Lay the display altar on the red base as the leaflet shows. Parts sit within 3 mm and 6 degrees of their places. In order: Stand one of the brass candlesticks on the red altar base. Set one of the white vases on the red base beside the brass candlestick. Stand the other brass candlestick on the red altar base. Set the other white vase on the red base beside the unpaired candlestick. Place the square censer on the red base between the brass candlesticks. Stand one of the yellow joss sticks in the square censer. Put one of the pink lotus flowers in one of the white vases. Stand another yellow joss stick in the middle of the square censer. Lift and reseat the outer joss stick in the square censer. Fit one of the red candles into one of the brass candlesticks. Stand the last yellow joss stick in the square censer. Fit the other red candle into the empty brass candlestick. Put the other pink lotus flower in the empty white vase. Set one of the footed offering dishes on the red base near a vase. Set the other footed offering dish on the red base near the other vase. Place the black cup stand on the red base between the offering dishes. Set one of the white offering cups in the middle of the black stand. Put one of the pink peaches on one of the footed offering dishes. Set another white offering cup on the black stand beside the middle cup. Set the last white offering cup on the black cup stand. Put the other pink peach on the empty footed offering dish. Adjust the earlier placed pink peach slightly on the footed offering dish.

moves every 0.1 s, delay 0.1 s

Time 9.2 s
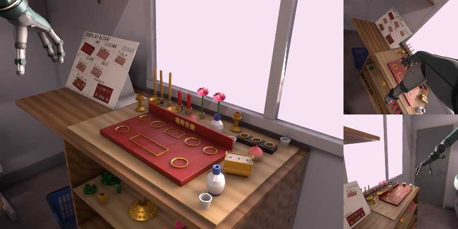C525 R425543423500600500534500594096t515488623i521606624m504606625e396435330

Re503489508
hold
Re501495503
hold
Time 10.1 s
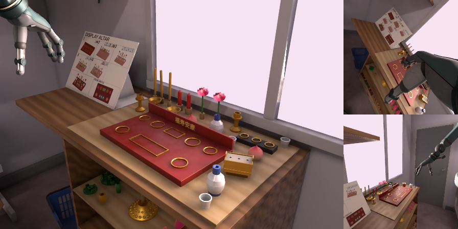C525 R424543423500600500534500594096t515488623i521606624m504606625e397431333

B500500531
B500500546
R499499500 B500500557
B500500565
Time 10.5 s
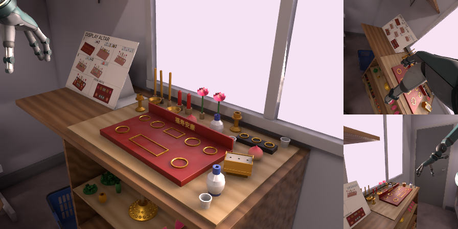C525 R411543427499600500522500598096t515488623i521606624m504606625e395431334

B500500569
R500500500 B500500569
B500500564
B500500556
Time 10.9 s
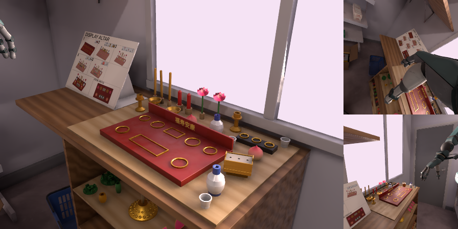C525 R389543431499600500501500600096t515488623i521606624m504606625e392431336

B500500545
B500500531
B500500515
R501500500 B505500503
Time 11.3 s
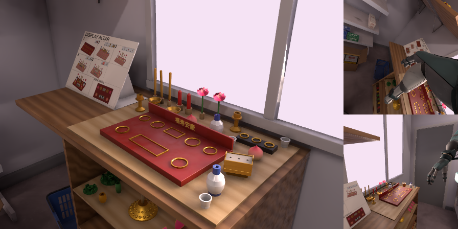C525 R378543431499600500491500600096t515488623i521606624m504606625e391431337

B517500499
B532500500
B545500502
B553500503
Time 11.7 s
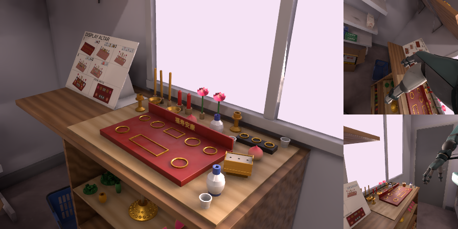C525 R384543441500600500491500600096t515488623i521606624m504606625e397431348

B557500503
B555500503
B550500503
B541500502
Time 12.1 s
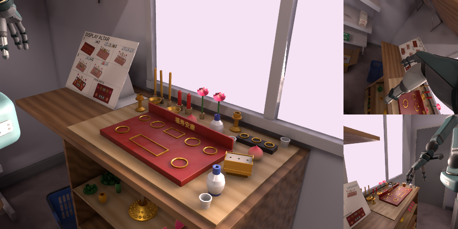C525 R395543463499600500490500600096t515488623i521606624m504606625e409431369

B528500502
B513500501
hold
hold
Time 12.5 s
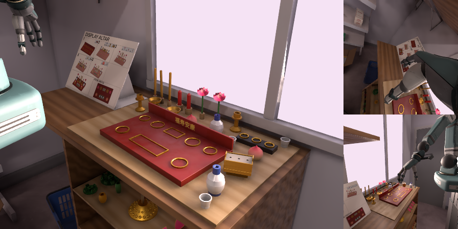C525 R398543469499600500490500599096t515488623i521606624m504606625e412431376

hold
hold
hold
hold
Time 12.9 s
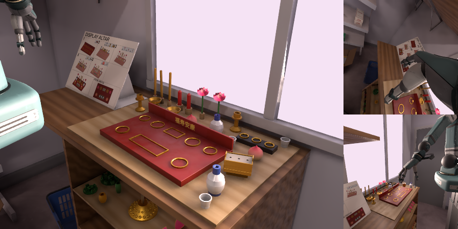C525 R398543469499600500490500599096t515488623i521606624m504606625e412431375

hold
hold
Ri501500500m501500500
Ri502500500
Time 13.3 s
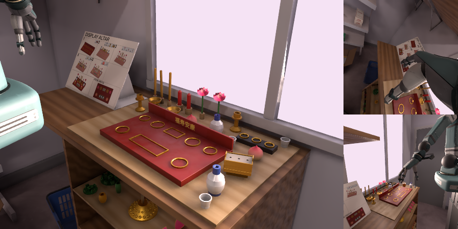C525 R398543469499600500490500599096t515488623i521606624m504606625e412431375

Ri502500500m502500500
hold
hold
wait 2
R507502506500502500500t500503501i500496501m500496500
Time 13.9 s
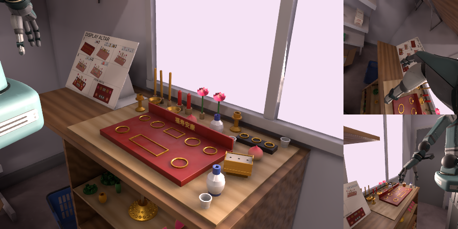C525 R398543469499600500490500599096t515488623i523605624m506606625e412431375

R516506514500505500500t500511501i500485501m500488500
R525513522500507500500t500511501m500488500
R531520527500509500500t500512500i501489500m500488500
R535523529500509500500t500511500i501489500m500488500
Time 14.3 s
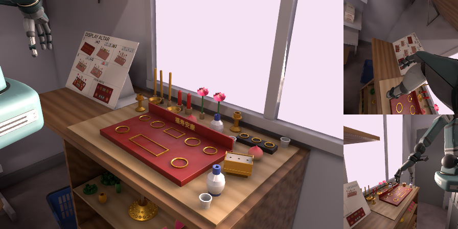C525 R407548478499600500500500600076t515500624i524590625m506593625e412432387

R537524530500509500500t500512500i500489500m500488500
R537525530501508499500t500512500i500489500m500488500
R537525530501508499500t500511500i500495500m500494500
R537525530501507500500t500503500i500496500m500495500
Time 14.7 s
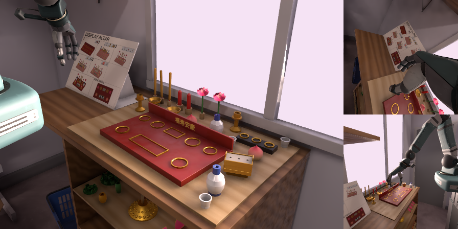C525 R422559491499600500513500599048t515515625i524577626m506579625e416438407

R536526529501507500500t500503500m500496500
R536526529500506500500i500498500m500498500
R537526529500506499500t501512498i499493499m500495499
R536526529501506499500t500504499i500497499m500498499
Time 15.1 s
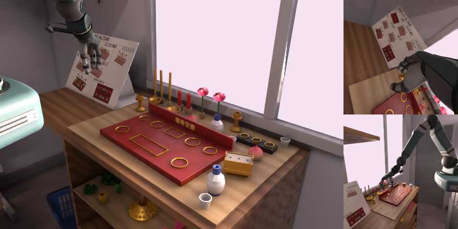C525 R437571504499600499522501597039t515520624i524573625m506575625e423448423

R536526529501505499500t500499500i500501500m501500500
R536526529501505499500m500502501
R535526529501505500500
R535526529501504500500i500501500
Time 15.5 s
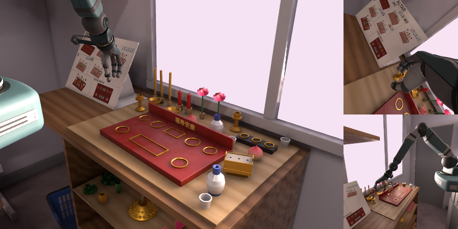C525 R452582517500600500530500595040t515519624i524574625m506575626e431461435

R534527529500504499500
R533527528501504500500
R530526525501503500500
R523521519501502499500
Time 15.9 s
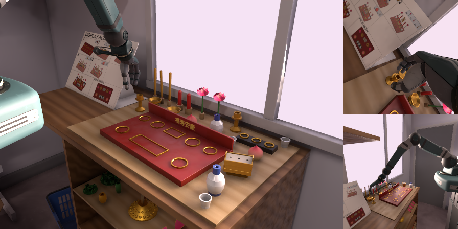C525 R466594529500600499535501594041t515519624i524575625m506575626e439477444

R515515512
R507508505
hold
hold
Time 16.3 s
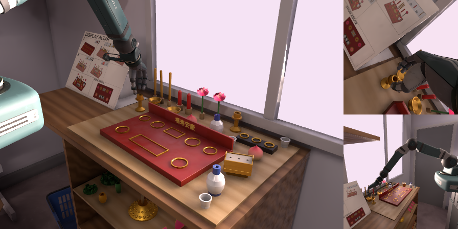C525 R470598532500600500536500593041t515519624i524575625m506575626e441483446

R504507500500501500500
R506514501t500504500i500496500m500495500
R504516501500501500500i500498500m500498499
R502514501i500497500m500496500
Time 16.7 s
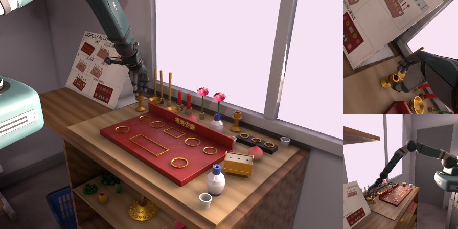C525 R472603533500600500537500593035t515522624i524572625m506572625e442487448

R500508500t500503500m500498500
Rt500499500i501500500m501500500
R500500500t500504500i500498500m500499500
Ri500495500m500495500
hold
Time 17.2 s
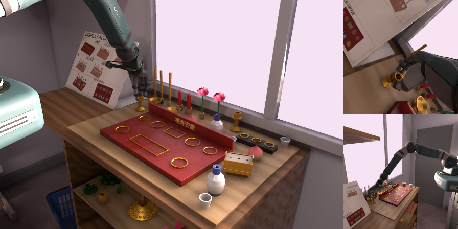C525 R472605533500600500537500593031t516524624i524570625m506570625e442488448

Rt500498500i500495500m500495500
Ri500495500m500495500
Ri500495500m500495500
Ri500495500m500497500
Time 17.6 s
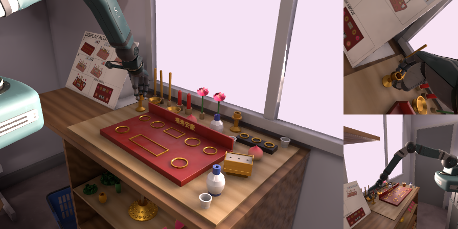C525 R472605533500600500537500593025t515524624i524564625m506564626e442488448

Ri500495500m500501500
Ri500495500
Rt500501500i500498500m500499500
Rt500506499i499498499m500496499
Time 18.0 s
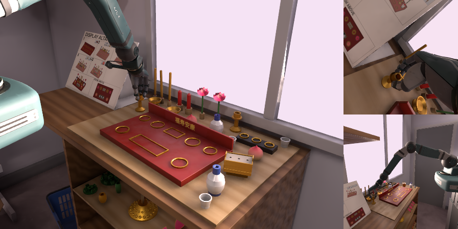C525 R472605533500600500537500593023t515523624i524559626m506564626e442488448

Rt501510498i499497498m500494498
Rt501511498
R500499500i499496499m500495498
R500493500t500508499
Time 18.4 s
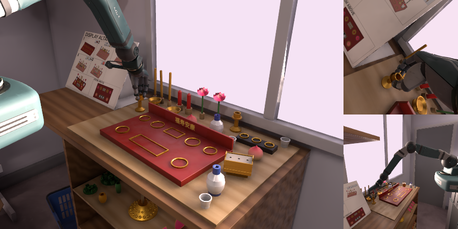C525 R472605533500600500537500593020t515525624i524559625m506562625e442488448

R500487500
R500485500t501505499m500498499
R500486500t501507499m500498500
R500492500t501508498i499495498
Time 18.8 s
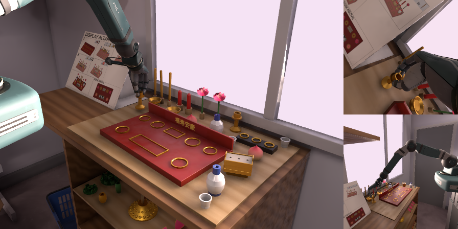C525 R472600533500600500537500593018t515526624i524559626m507559625e442484447

Rt501509498i499494498m500497499
Rt501510498
Rm499496498
R500499498
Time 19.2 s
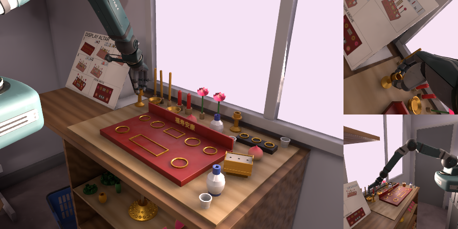C525 R472599533500600500537500593018t515526624i524559625m507559625e442484447

R499495491i499493498
R498492482500501500500
R498492468
R500493457500502499500
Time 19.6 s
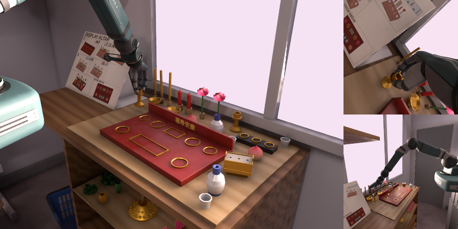C525 R471597527500600500538500593017t515526624i524558626m506559625e442477443

R505495453501503499500
R512497452501504498500
R520498455500505498500
R527498458500507499500
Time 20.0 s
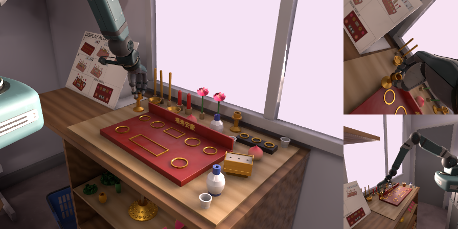C525 R475595507503600502542497590017t515526624i524558626m506559625e445468436

R533500463500508499500
R535503469499508499500
R529507478499506499500
R520510487500504499500
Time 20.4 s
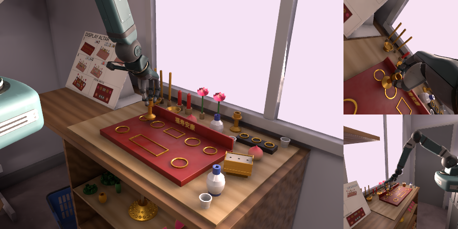C525 R488596492505600502553496585017t515526624i524558626m506559625e452467430

R511509494
R505507497
R501505498t502510498m500498500
R500506499
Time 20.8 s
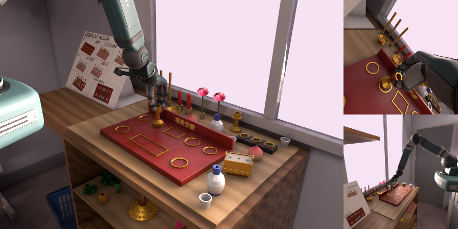C525 R492599490506600502555495584017t515526624i524558625m506558624e454469431

hold
hold
R500500499
R500496498
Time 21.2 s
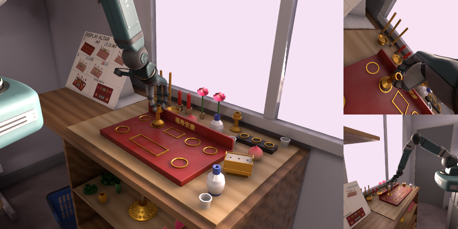C525 R492599490506600502555495584017t515526624i524558625m506558625e454468431

R500495497
R499496496
R499498497500500500500
R500499499
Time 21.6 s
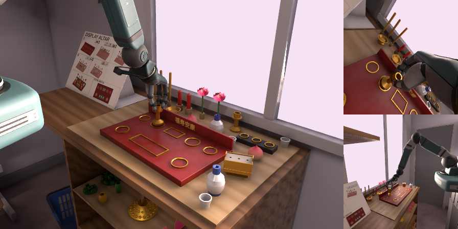C525 R492597488506600501555496584017t515526624i524558626m506559625e453467430

hold
hold
R500501500
R500503501
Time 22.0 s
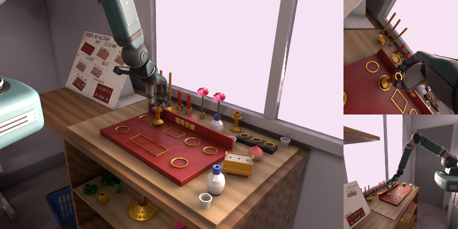C525 R492597488506600501555496584017t515526624i524558626m506559625e453467430

R500504501
R500504501
R500503500
R500502500
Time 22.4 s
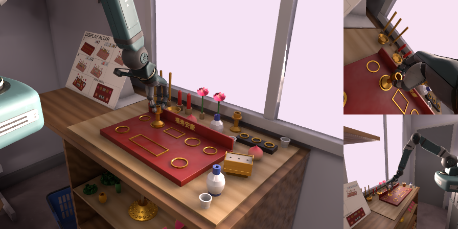C525 R492599489505600501555496584017t515526624i524558626m506559625e454469431

hold
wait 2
R500500500t501505499i499497499m500499499
Rt499500500i500499500m500499500
Rt500498500i500502500m500502500
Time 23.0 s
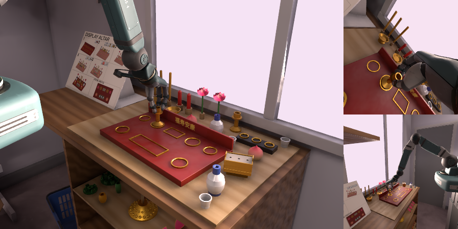C525 R492600489506600501555496584018t515526624i524559626m506559625e454469431

Rt500496500i500504500m500504500
Rt501491500i501514500m500514500
Rt501493500i500512500m500512500
Rt501500500m500507500
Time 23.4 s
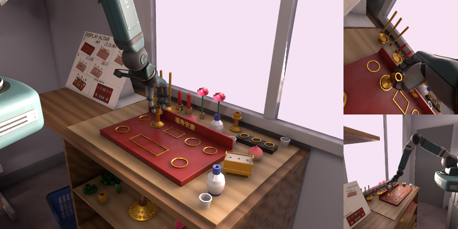C525 R492600489506600501555496584034t515519625i525568626m506568625e454469431

Rt500503500
R502495499t500504500
R506486498500501500500m501500500
R517483496500504501500i500499500
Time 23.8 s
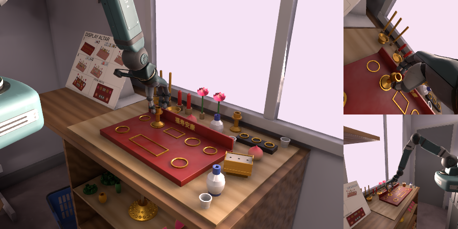C525 R493598488506600501555496583036t515521625i524573626m506572625e454467429

R535486493500508501500
R548492491500510501500
R553496489500510502500
R554499488499511502500
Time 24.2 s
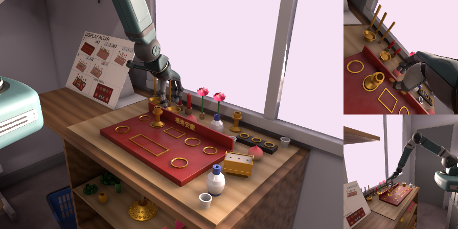C525 R508593485504600501565497576035t516522625i524572626m507572625e460468425

R554500488500510502500
R553502488500510501500
R552503488500509501500
R544505489500507501500
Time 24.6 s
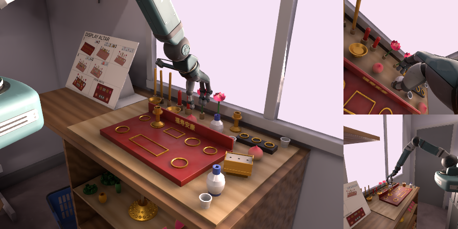C525 R531593481500600500576500565035t516522625i524572626m507572625e470475421

R531507492500505500500
R517506495
R507503498
hold
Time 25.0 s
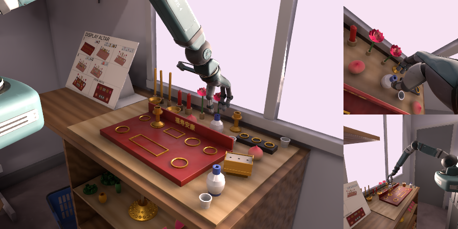C525 R543596478500600500579501561035t516522625i524572626m507572625e474480420

R500500499
hold
R500504500
R499510500
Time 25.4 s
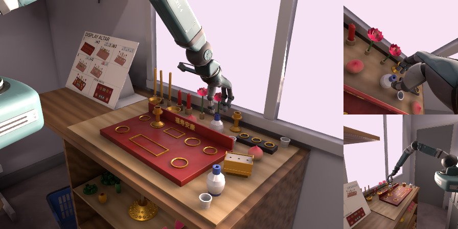C525 R543596478500600500579500561035t516522625i524572626m507572625e474480420

R499514500t500502500i500498500m500499500
R500514501t500506499i499496499m500497499
R500510500t500502500i500498500m500499500
Rt500505499i500497499m500497499
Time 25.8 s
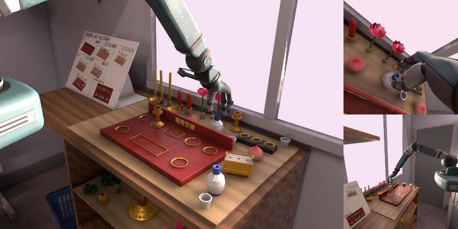C525 R543602478500600500579500561029t516525624i524569625m507570625e475484421

Rt499500500i500499500m499500500
Rt500504499i500498499m500498499
Rt500503501i500497501m500496501
hold
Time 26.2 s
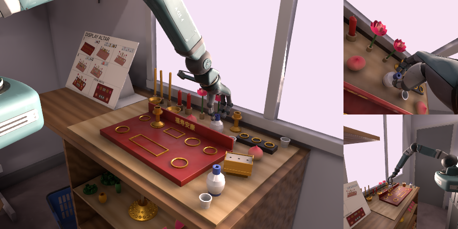C525 R543602478500600500579500561023t516528624i524566625m507568625e475484421

Rt500503501i500496501m500496501
Rt500505500i500494500m500495500
Rt500506500i500493500m500494500
Rt500503500i500493500m500494500
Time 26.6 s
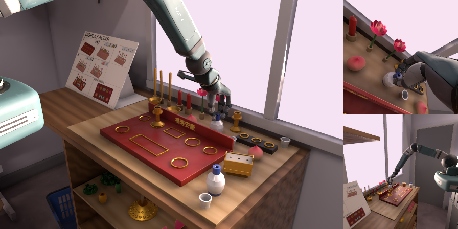C525 R543602478500600500579500561014t515532625i524561626m507562626e475484421

Rt500502499i500497499m500499499
Rt500507497i499496498m500498498
Rt501512496i499496498m500497498
R500499500t502514496i499494498m500495498
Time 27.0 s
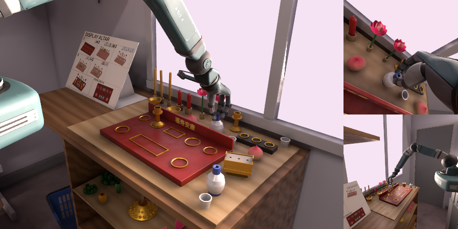C525 R543602478500600500579500561012t515533624i524559626m507561625e475484421

R500493500t502512497
R500487500i498493498
R500485500m499495498
R500487500
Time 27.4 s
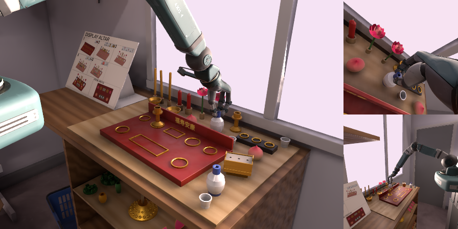C525 R543598478500600500579500561011t515534624i524560626m507560625e474481421

R500492500
R500497500
hold
hold
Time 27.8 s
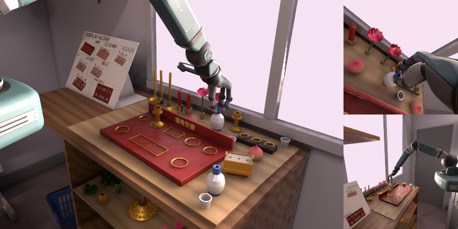C525 R543596478500600500579500561011t515534624i524560626m506560625e474480420

R495492505
R489484511500498500500
R478480519500495500500
R468482526500493500500
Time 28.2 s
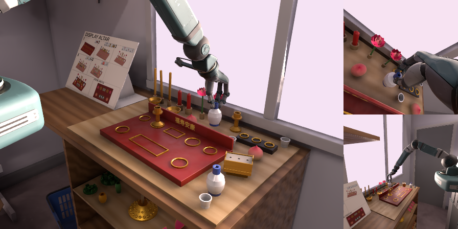C525 R538591483500600500577500564011t515534624i524560626m506560625e470476421

R461484530501492500500
R457487529501492500500
R454490526501492500500
R452492522501492501500
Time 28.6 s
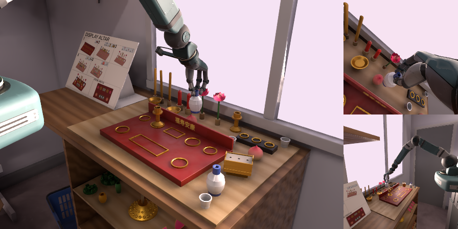C525 R520585495500600501569499573011t515534624i524560626m506560625e461469425

R450493518500492501500
R448495514500492501500
R447499510501492500500
R447504506501492500500
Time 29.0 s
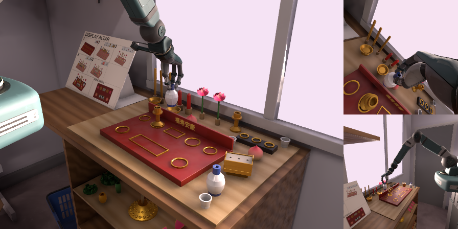C525 R498583501500600502559498581011t515534624i524560626m506560625e451463428

R450513502501493501500
R456521500500494501500
R471526499500495501500
R486525500
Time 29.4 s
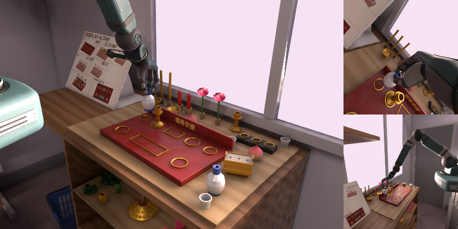C525 R480591501499600503551498586011t515534624i524560626m506560625e446464432

R495518500t503511497i498492497m500496499
R498510500
R499505500
R500503500
